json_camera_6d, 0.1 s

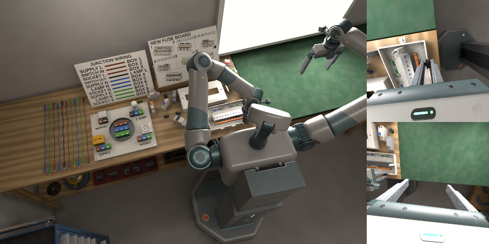R 679 -275 1317, 3 47 88, 98 -18 6, 128. L 374 -11 1527, 3 47 88, 24 86 -46, 20. Base. Camera 1408, -3 -47 -88
{"right": {"position": [0.679, -0.275, 1.317], "rotation": [-0.190, -0.864, 0.465, 0.981, -0.181, 0.064], "gripper": 0.128}, "left": {"position": [0.374, -0.011, 1.527], "rotation": [0.970, -0.227, 0.089, 0.243, 0.855, -0.458], "gripper": 0.020}, "base": [0.000, 0.000, 0.000]}

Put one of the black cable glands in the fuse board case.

{"right": {"position": [0.680, -0.275, 1.317], "rotation": [-0.190, -0.865, 0.464, 0.981, -0.182, 0.063], "gripper": 0.128}, "left": {"position": [0.373, -0.012, 1.530], "rotation": [0.972, -0.206, 0.110, 0.233, 0.833, -0.502], "gripper": 0.000}, "base": [0.000, 0.000, 0.000]}
